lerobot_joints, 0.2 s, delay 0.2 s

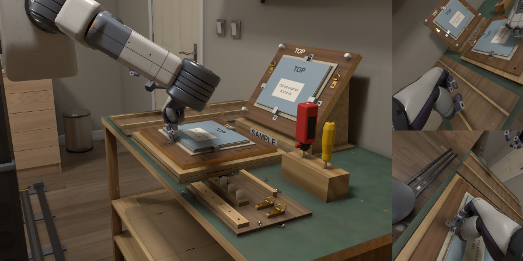R joints 55 33 -82 106 66 -61 -18, 423 -31 72, 1 -19 -98, 5 98 -18, 6, tips 15 31 125, 16 61 126, 7 44 69, -10 41 61, -22 40 55. L joints 9 80 -20 125 67 -51 15, 451 321 203, 0 0 -100, -90 43 0, 5, tips 18 -33 106, 18 -61 108, 6 -43 74, -10 -40 66, -22 -39 60. Torso joints 820. Base. Camera -100 -1201 493, 44 85 -30, 89 -46 0
{"right_j1.pos": 54.8, "right_j2.pos": 33.3, "right_j3.pos": -81.9, "right_j4.pos": 105.9, "right_j5.pos": 65.5, "right_j6.pos": -61.0, "right_j7.pos": -18.0, "right_grip.pos": 6, "right_thumb_x.pos": 14.8, "right_thumb_y.pos": 31.3, "right_thumb_z.pos": 124.6, "right_index_x.pos": 15.7, "right_index_y.pos": 60.5, "right_index_z.pos": 126.0, "right_middle_x.pos": 6.6, "right_middle_y.pos": 43.8, "right_middle_z.pos": 68.7, "right_ring_x.pos": -9.7, "right_ring_y.pos": 40.9, "right_ring_z.pos": 61.2, "right_little_x.pos": -21.7, "right_little_y.pos": 40.4, "right_little_z.pos": 55.1, "left_j1.pos": 9.4, "left_j2.pos": 80.3, "left_j3.pos": -20.1, "left_j4.pos": 124.6, "left_j5.pos": 67.3, "left_j6.pos": -50.8, "left_j7.pos": 15.1, "left_grip.pos": 5, "left_thumb_x.pos": 17.8, "left_thumb_y.pos": -32.6, "left_thumb_z.pos": 106.2, "left_index_x.pos": 17.9, "left_index_y.pos": -61.4, "left_index_z.pos": 107.6, "left_middle_x.pos": 6.5, "left_middle_y.pos": -43.4, "left_middle_z.pos": 74.5, "left_ring_x.pos": -9.9, "left_ring_y.pos": -40.2, "left_ring_z.pos": 66.0, "left_little_x.pos": -21.5, "left_little_y.pos": -39.5, "left_little_z.pos": 59.6, "t1.pos": 820.3, "forward.pos": 0.0, "left.pos": 0.0, "turn_left.pos": 0.0}

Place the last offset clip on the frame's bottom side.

{"right_j1.pos": 52.7, "right_j2.pos": 36.1, "right_j3.pos": -80.3, "right_j4.pos": 106.4, "right_j5.pos": 68.1, "right_j6.pos": -56.0, "right_j7.pos": -21.9, "right_grip.pos": 0, "right_thumb_x.pos": 15.9, "right_thumb_y.pos": 36.4, "right_thumb_z.pos": 123.5, "right_index_x.pos": 16.4, "right_index_y.pos": 55.6, "right_index_z.pos": 124.7, "right_middle_x.pos": 6.5, "right_middle_y.pos": 43.7, "right_middle_z.pos": 69.2, "right_ring_x.pos": -9.7, "right_ring_y.pos": 41.0, "right_ring_z.pos": 61.1, "right_little_x.pos": -21.5, "right_little_y.pos": 40.4, "right_little_z.pos": 55.0, "left_j1.pos": 9.4, "left_j2.pos": 80.4, "left_j3.pos": -20.1, "left_j4.pos": 124.6, "left_j5.pos": 67.3, "left_j6.pos": -50.8, "left_j7.pos": 15.1, "left_grip.pos": 5, "left_thumb_x.pos": 17.7, "left_thumb_y.pos": -32.5, "left_thumb_z.pos": 106.2, "left_index_x.pos": 17.8, "left_index_y.pos": -60.9, "left_index_z.pos": 107.4, "left_middle_x.pos": 6.4, "left_middle_y.pos": -44.1, "left_middle_z.pos": 74.3, "left_ring_x.pos": -9.9, "left_ring_y.pos": -40.0, "left_ring_z.pos": 66.3, "left_little_x.pos": -21.3, "left_little_y.pos": -39.5, "left_little_z.pos": 59.7, "t1.pos": 820.3, "forward.pos": 0.0, "left.pos": 0.2, "turn_left.pos": 0.0}
